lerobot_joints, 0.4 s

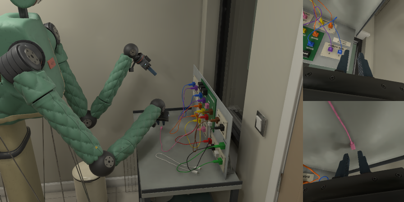R joints 32 14 -55 94 43 -70 -18, 707 164 51, 16 52 -84, -95 30 0, 23. L joints 15 -5 7 134 -10 -105 -2, 682 302 336, 65 14 -74, -21 98 0, 24. Torso joints 914. Base. Camera 501 -1434 983, 8 90 -44, 99 -10 -2
{"right_j1.pos": 31.6, "right_j2.pos": 13.7, "right_j3.pos": -54.7, "right_j4.pos": 94.2, "right_j5.pos": 43.3, "right_j6.pos": -69.6, "right_j7.pos": -17.8, "right_grip.pos": 21, "left_j1.pos": 15.2, "left_j2.pos": -5.0, "left_j3.pos": 6.7, "left_j4.pos": 133.7, "left_j5.pos": -9.9, "left_j6.pos": -105.3, "left_j7.pos": -1.7, "left_grip.pos": 21, "t1.pos": 913.9, "forward.pos": 0.0, "left.pos": 0.0, "turn_left.pos": 0.0}

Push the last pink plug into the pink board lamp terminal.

{"right_j1.pos": 31.2, "right_j2.pos": 12.8, "right_j3.pos": -55.5, "right_j4.pos": 91.0, "right_j5.pos": 42.8, "right_j6.pos": -67.5, "right_j7.pos": -19.4, "right_grip.pos": 20, "left_j1.pos": 15.2, "left_j2.pos": -5.0, "left_j3.pos": 6.7, "left_j4.pos": 133.7, "left_j5.pos": -9.9, "left_j6.pos": -105.3, "left_j7.pos": -1.7, "left_grip.pos": 21, "t1.pos": 913.9, "forward.pos": 0.1, "left.pos": 0.0, "turn_left.pos": 0.0}
